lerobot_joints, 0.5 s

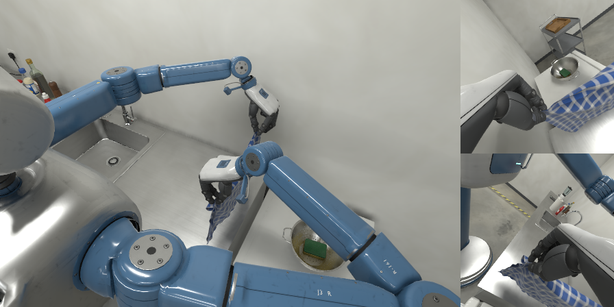R joints 75 75 -76 141 104 -58 -30, 421 -197 422, 2 2 -100, -1 100 2, 0, tips 26 57 177, 36 77 179, 8 66 176, -15 60 80, -31 60 72. L joints 85 4 -81 59 105 -66 -40, 806 -200 431, -1 0 -100, 0 100 0, 0, tips 22 -51 178, 36 -69 178, 12 -71 179, -14 -61 79, -31 -59 72. Torso joints 635. Camera -10 -437 1149, 63 29 -72, 45 -89 3
{"right_j1.pos": 74.6, "right_j2.pos": 75.4, "right_j3.pos": -75.7, "right_j4.pos": 141.1, "right_j5.pos": 103.7, "right_j6.pos": -58.2, "right_j7.pos": -30.0, "right_grip.pos": 0, "right_thumb_x.pos": 26.4, "right_thumb_y.pos": 57.2, "right_thumb_z.pos": 177.1, "right_index_x.pos": 36.1, "right_index_y.pos": 76.7, "right_index_z.pos": 179.3, "right_middle_x.pos": 8.0, "right_middle_y.pos": 66.3, "right_middle_z.pos": 176.2, "right_ring_x.pos": -14.6, "right_ring_y.pos": 60.5, "right_ring_z.pos": 79.5, "right_little_x.pos": -31.3, "right_little_y.pos": 59.7, "right_little_z.pos": 72.0, "left_j1.pos": 85.2, "left_j2.pos": 4.4, "left_j3.pos": -81.0, "left_j4.pos": 58.7, "left_j5.pos": 104.8, "left_j6.pos": -65.6, "left_j7.pos": -40.3, "left_grip.pos": 0, "left_thumb_x.pos": 22.3, "left_thumb_y.pos": -51.1, "left_thumb_z.pos": 177.9, "left_index_x.pos": 35.6, "left_index_y.pos": -69.0, "left_index_z.pos": 177.7, "left_middle_x.pos": 11.9, "left_middle_y.pos": -71.1, "left_middle_z.pos": 178.6, "left_ring_x.pos": -14.1, "left_ring_y.pos": -61.2, "left_ring_z.pos": 79.2, "left_little_x.pos": -31.1, "left_little_y.pos": -59.2, "left_little_z.pos": 71.9, "t1.pos": 635.5}

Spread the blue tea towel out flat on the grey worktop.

{"right_j1.pos": 71.8, "right_j2.pos": 84.5, "right_j3.pos": -75.7, "right_j4.pos": 138.0, "right_j5.pos": 110.3, "right_j6.pos": -59.4, "right_j7.pos": -44.3, "right_grip.pos": 0, "right_thumb_x.pos": 25.4, "right_thumb_y.pos": 91.1, "right_thumb_z.pos": 162.4, "right_index_x.pos": 29.6, "right_index_y.pos": 57.3, "right_index_z.pos": 171.3, "right_middle_x.pos": 7.3, "right_middle_y.pos": 55.1, "right_middle_z.pos": 169.3, "right_ring_x.pos": -14.8, "right_ring_y.pos": 60.4, "right_ring_z.pos": 79.7, "right_little_x.pos": -30.5, "right_little_y.pos": 59.3, "right_little_z.pos": 72.3, "left_j1.pos": 86.3, "left_j2.pos": -4.2, "left_j3.pos": -85.0, "left_j4.pos": 49.3, "left_j5.pos": 107.9, "left_j6.pos": -62.2, "left_j7.pos": -42.2, "left_grip.pos": 0, "left_thumb_x.pos": 25.1, "left_thumb_y.pos": -89.9, "left_thumb_z.pos": 161.9, "left_index_x.pos": 28.2, "left_index_y.pos": -53.6, "left_index_z.pos": 171.2, "left_middle_x.pos": 6.9, "left_middle_y.pos": -54.7, "left_middle_z.pos": 169.5, "left_ring_x.pos": -14.3, "left_ring_y.pos": -61.6, "left_ring_z.pos": 78.9, "left_little_x.pos": -30.4, "left_little_y.pos": -58.9, "left_little_z.pos": 72.3, "t1.pos": 634.8}
